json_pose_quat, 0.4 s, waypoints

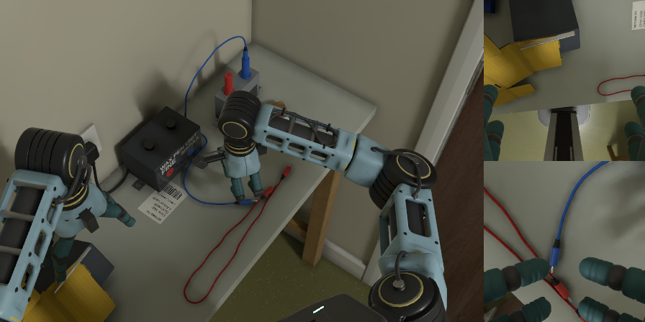R 498 -333 64, 1 0 -100, 89 -45 1, 21, tips 19 -18 109, 19 19 109, -19 19 109, -19 -19 109. L 498 0 269, 0 0 -100, 0 -100 0, 112, tips 19 66 131, 19 -66 131, -19 -66 131, -19 66 131. Base. Camera 26 138 1093, 41 -41 -82, -71 -70 0
{"right": {"position": [0.498, -0.333, 0.064], "rotation": [0.003, 0.852, 0.523, 0.001], "gripper": 0.021, "thumb": [0.019, -0.018, 0.109], "index": [0.019, 0.019, 0.109], "middle": [-0.019, 0.019, 0.109], "ring": [-0.019, -0.019, 0.109]}, "left": {"position": [0.498, 0.000, 0.269], "rotation": [0.001, -1.000, 0.000, 0.001], "gripper": 0.112, "thumb": [0.019, 0.066, 0.131], "index": [0.019, -0.066, 0.131], "middle": [-0.019, -0.066, 0.131], "ring": [-0.019, 0.066, 0.131]}, "base": [0.000, 0.000, 0.000]}

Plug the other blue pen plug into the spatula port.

{"right": {"position": [0.485, -0.331, 0.045], "rotation": [-0.001, 0.898, 0.440, 0.000], "middle": [-0.019, 0.018, 0.109], "ring": [-0.019, -0.018, 0.109]}, "left": {"position": [0.498, -0.001, 0.269]}}
